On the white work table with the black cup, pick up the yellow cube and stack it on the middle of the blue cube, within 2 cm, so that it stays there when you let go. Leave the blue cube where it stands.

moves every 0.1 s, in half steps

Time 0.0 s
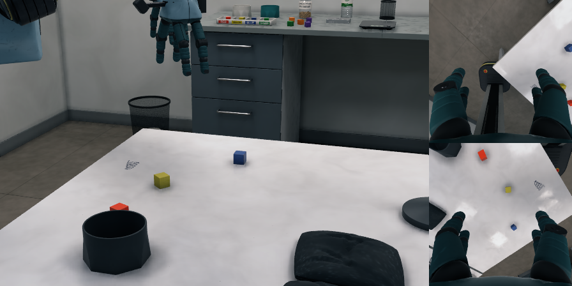C519 R481556541500600500454500589111t519434631i519566631m481566631r481434631e411474522 L467560646500600500546500411112t519566631i519434631m481434631r481566631e411521695

R497498500t500501500i500499500m500499500r500501500 L497498500
R496500501500494500500t500512500i500488500m500488500r500512500e502510490
R494504503501486499500e501522475
R490510504501478499500t500511499i500489499m500489499r500511499e500536462
R488514505501472499500t500511499i500490499m500490499r500510499e499542457
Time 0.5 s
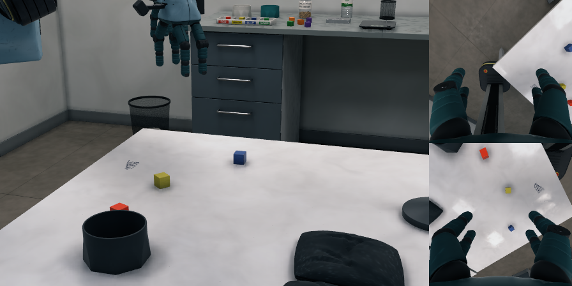C519 R480557542500600501446499584089t519448631i519553631m481553631r481447631e411477518 L467560645500600500546500411112t519566631i519434631m481434631r481566631e411521695

R484520506503468500500t500512500i500489500m500489500r500511500e500548456
R483526508504466499500t500513500i500488500m500488500r500512500e499550457 L497500503
R480532511504462499500t500513500i500488500m500488500r500512500e499544463
R478536512504460499500t500505500i500488500m500488500r500512500
R477540513504460499500t500505500i500495500m500495500r500505500
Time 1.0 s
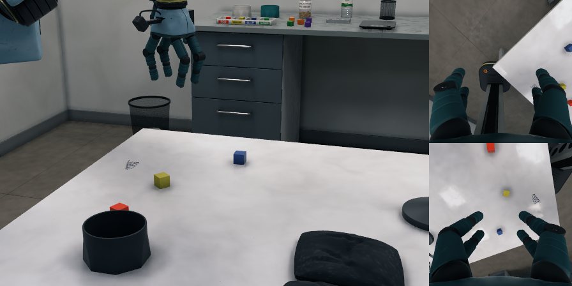C519 R477563543500600504427498569057t519464631i519538631m481538631r481462631e410487510 L467560646500600500546500411112t519566631i519434631m481434631r481566631e411521695

R474546513504458499500i500495500m500495500r500505500
R474550513503458497500t500505499i500494499m500494499r500506499
R474552513504456499500t500511498i500483497m500483497r500517497
R477552510504456499500t500500501i500499500m500499500r500501500
R477552510504454499500t500497501i500504501m500504501r500496501
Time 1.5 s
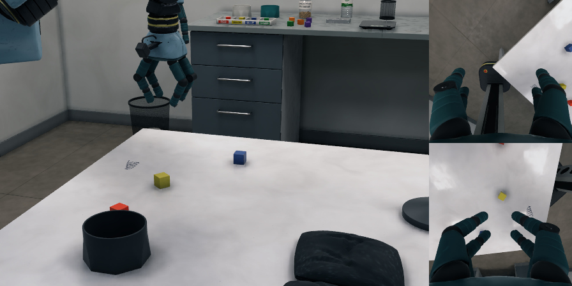C519 R472576546499600507408496538040t519471631i519527630m481527630r481473630e410491507 L467560646500600500546500411112t519566631i519434631m481434631r481566631e411521695

R478552509504454499500
R480552511504454499500
R481554509503454497500t500499500e520510498
R481554509503454497500
R483554508504456499500
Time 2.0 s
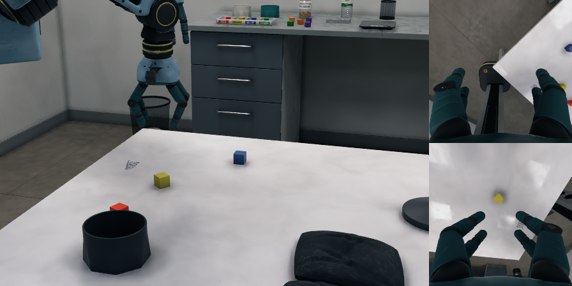C519 R468587548497600509400497507049t519467631i519533631m481533631r481467631e414494506 L467560646500600500546500411112t519566631i519434631m481434631r481566631e411521695

R484554506504456499500
R487552507504458499500
R488550505503458497500
R490546504503460497500
R493540504503460497500
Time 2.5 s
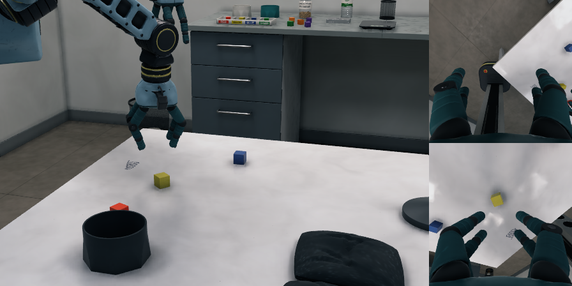C519 R466598549495599511403498475049t519467631i519533631m481533631r481467631e419499505 L467560646500600500546500411112t519566631i519434631m481434631r481566631e411521695

R494536503504462499500
R496532501504466499500
R496526501503468497500
R496522501501470499500
R496516501501476499500
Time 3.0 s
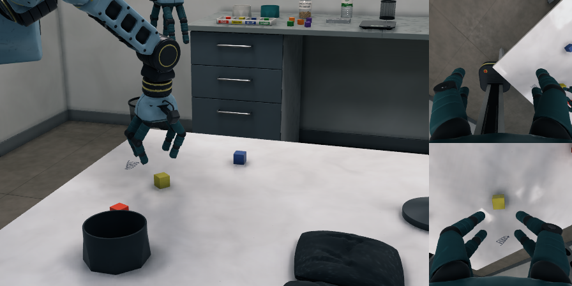C519 R465606549492599512414499448049t519467631i519533631m481533631r481467631e423503504 L467560646500600500546500411112t519566631i519434631m481434631r481566631e411521695

R499512501501484499500
R500508500
hold
R497500500
hold
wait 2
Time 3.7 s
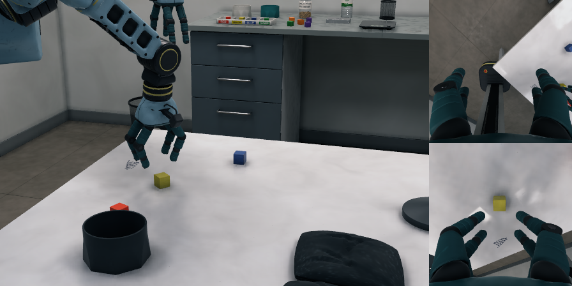C519 R465608549492599512417500444049t519467631i519533631m481533631r481467631e424505504 L467560646500600500546500411112t519566631i519434631m481434631r481566631e411521695

hold
hold
R496496501
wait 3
R499502501i500499500m500499500r500501500
R500510503
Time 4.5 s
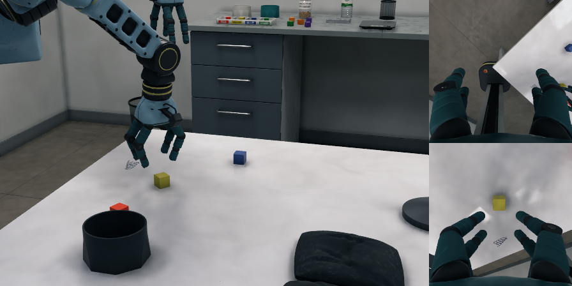C519 R465607549492599512417500444049t519467631i519533631m481533631r481467631e424504504 L467560646500600500546500411112t519566631i519434631m481434631r481566631e411521695

R500522503
R501534501t500507499i500490498m500490498r500510498
R501542501t500505500i500495500m500495500r500505500
R500542500t500502500i500496500m500496500r500504500
R499536501t500510498i500485497m500485497r500515497
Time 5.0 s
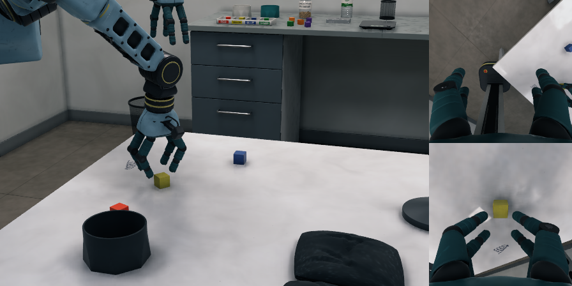C519 R466615550491599513417500444039t519472631i519527631m481527631r481473631e428509504 L467560646500600500546500411112t519566631i519434631m481434631r481566631e411521695

R499526501500500500500t500503500i500498500m500498500r500502500
R499518501t500509498i500487496m500487496r500513496
Rt500498501i500505501m500505501r500495501
hold
Rt500496501i500507502
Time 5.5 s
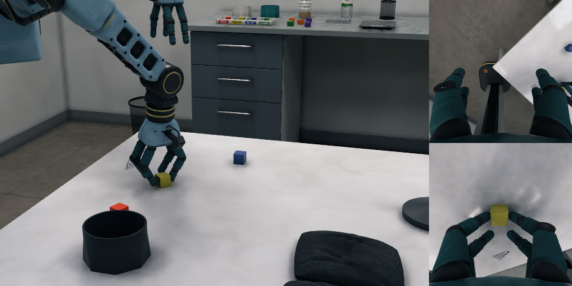C519 R466619550491599513417500444026t519478630i519520630m481519629r481481629e429512504 L467560646500600500546500411112t519566631i519434631m481434631r481566631e410521695

Rt500505501i500498501m500498501r500502501
Rt500510501i500492501m500494501r500506501
Rt500504499i500494499m500494499r500506499
Rt500514494i500477491m500477491r500523491
Rt500524487i500462478m500464479r500536479
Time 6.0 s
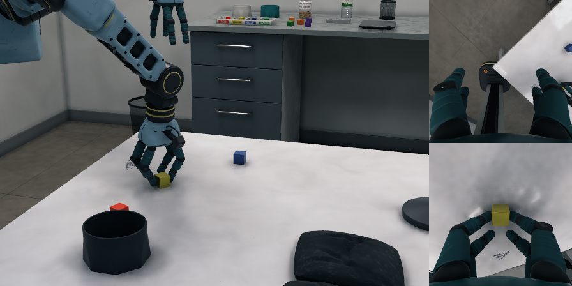C519 R466619550491599513417500444022t519481631i519520631m481518630r481482630e429512504 L467560646500600500546500411112t519566631i519434631m481434631r481566631e411521695

Rt500530483i500456469m500461472r500539472
Rm500471478r500529478
Rt500529484i500456469
Rt500528485m500472479r500528479
Ri500456470
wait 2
R497486500t500527486i500457471m500473481r500527481
R499472501
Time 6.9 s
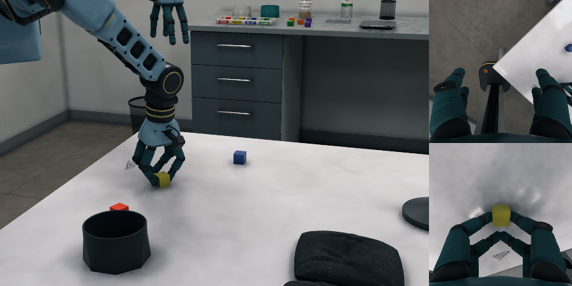C519 R466619550491599513417500444018t519484629i519518631m481505626r481495626e429512504 L467560646500600500546500411112t519566631i519434631m481434631r481566631e411521695

R500450503500504500500
R504434507500510500500
R519422518500518500500t500526487i500458472m500474481r500526481
R536418530500526500500
R556428543500532500500t500525488i500459473m500475482r500525482
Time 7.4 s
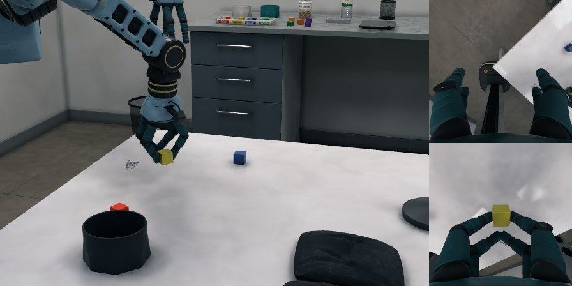C519 R469605552493599513412500452018t519484629i519518631m481505626r481495626e425506504 L467560646500600500546500411112t519566631i519434631m481434631r481566631e411521695

R570442552500536500500
R581460561500540500500
R587472564500542500500
R588484566500544500500
R589492567501544499500m500475483r500525483
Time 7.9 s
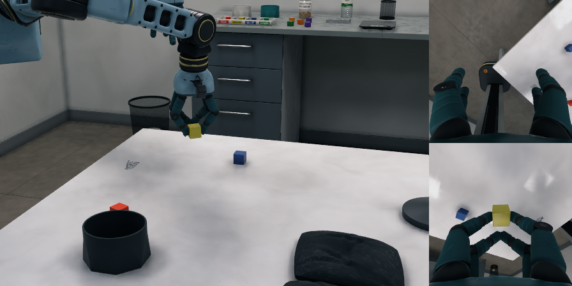C519 R487596565496599514402499479018t519483630i519518631m481505626r481495626e435521506 L467560646500600500546500411112t519566631i519434631m481434631r481566631e411521695

R589500567501546499500e566626548
R588506566500544497500
R584514564499542499500
R574522559497540497500
R559530549499538496500t500524489i500460474m500476483r500524483
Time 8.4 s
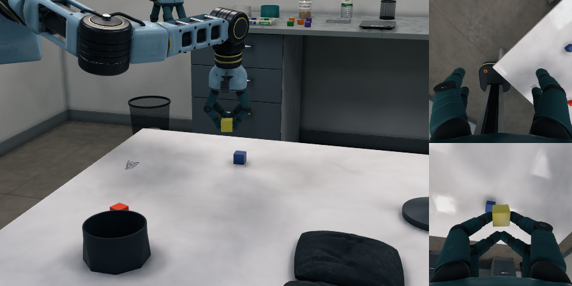C519 R506598578500599515401499512018t519483630i519518631m481505626r481495626e449544519 L467560646500600500546500411112t519566631i519434631m481434631r481566631e410521695

R542536537499534496500
R525536521500526497500
R511530509500518497500
R503518503500510497500
R499508501
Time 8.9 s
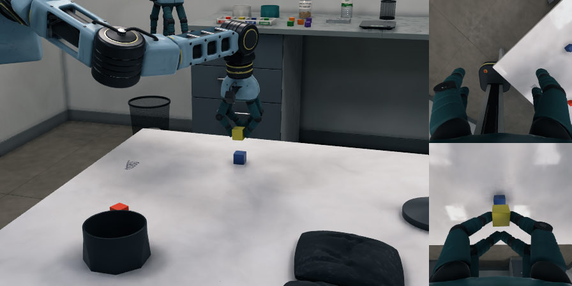C519 R512604583504599514405500530018t519483630i519518631m481505626r481495626e452550525 L467560646500600500546500411112t519566631i519434631m481434631r481566631e410521695

R496502501499502499500
hold
hold
R500508500
R503518500
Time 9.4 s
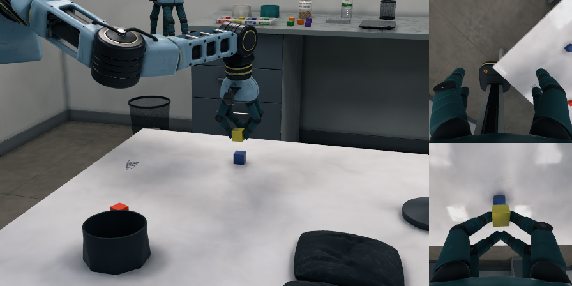C519 R512605583505599514405500531018t519483630i519518631m481505626r481495626e452550525 L467560646500600500546500411112t519566631i519434631m481434631r481566631e411521695

R503526503500498500500
R501528501
R499524501
R499520501
R499514501
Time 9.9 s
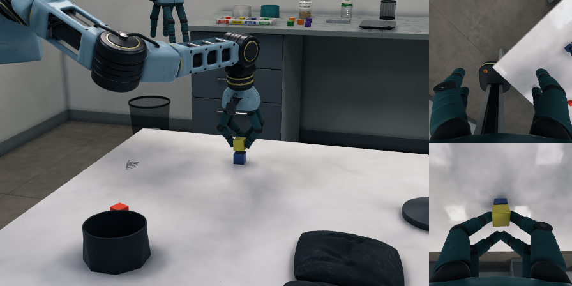C519 R513611583504599514405500530018t519483630i519518631m481505626r481495626e452552526 L467560646500600500546500411112t519566631i519434631m481434631r481566631e411521695

R499510501
hold
hold
hold
hold
R497498500t500512496i500477490m500487493r500513493
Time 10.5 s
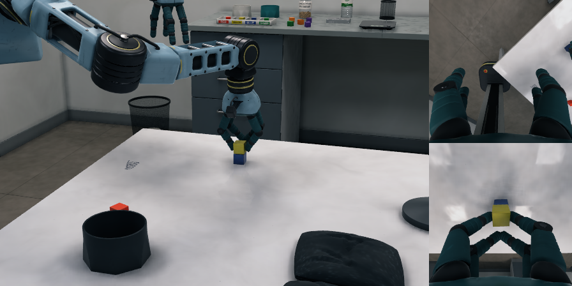C519 R513613584505599514405500530018t519483630i519518631m481505626r481495626e452553527 L467560646500600500546500411112t519566631i519434631m481434631r481566631e410521695

Rt500499500i500499500m500499500r500499500
Rt500498500i500502500m500502500r500498500
Rt500497500i500504500m500504500r500496500
Rt500490500i500510500m500515502r500486502
Rt500487500i500511500m500518503r500482503
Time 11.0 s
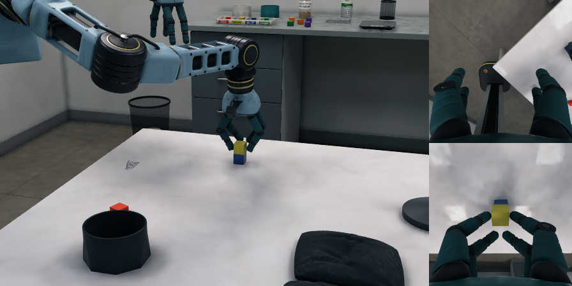C519 R513613583505599514405500530034t519475630i519525631m481514628r481486628e452553526 L467560646500600500546500411112t519566631i519434631m481434631r481566631e411521695

Rt500493501i500507500m500517503r500484503
Rm500511502r500489502
Rm500507501
Rm500504501r500496501
R497490500t500492500i500508500m500511501r500489501
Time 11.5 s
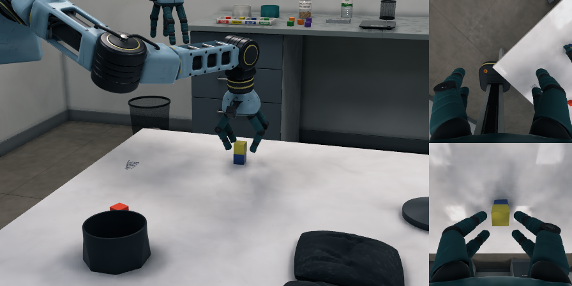C519 R513613583505599514405500530043t519470631i519530631m481529631r481471631e452553526 L467560646500600500546500411112t519566631i519434631m481434631r481566631e411521695

R497472500
R494446500i500507500
R489418500
R479402498t500499500
R472402496
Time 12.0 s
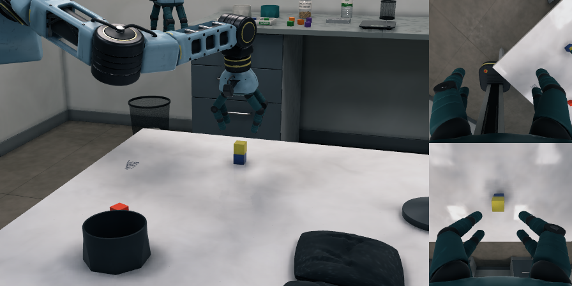C519 R511598583505599514405501530059t519462631i519538631m481538631r481462631e452549524 L467560646500600500546500411112t519566631i519434631m481434631r481566631e411521695

R470414495
R472436496
R479460498
R489480500
R494492500
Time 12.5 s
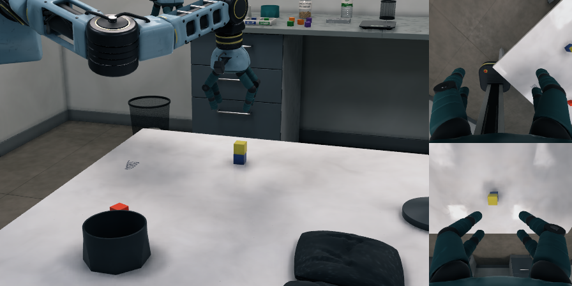C519 R507588582505599514405501530059t519462631i519538631m481538631r481462631e451544521 L467560646500600500546500411112t519566631i519434631m481434631r481566631e411521695

hold
hold
hold
hold
hold
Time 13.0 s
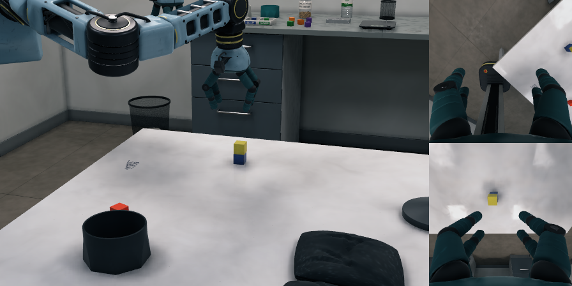C519 R507588582505599514405500530059t519462631i519538631m481538631r481462631e451544521 L467560646500600500546500411112t519566631i519434631m481434631r481566631e411521695

hold
hold
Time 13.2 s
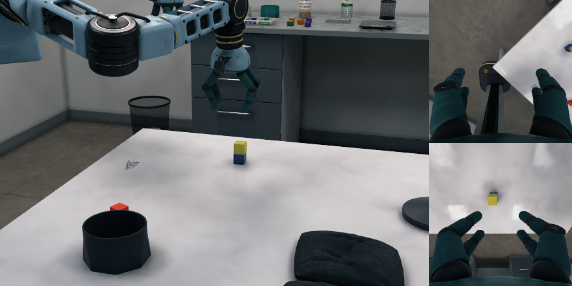C519 R507588582505599514405500530059t519462631i519538631m481538631r481462631e451544521 L467560646500600500546500411112t519566631i519434631m481434631r481566631e411521695

hold
hold
hold
hold
hold
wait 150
done
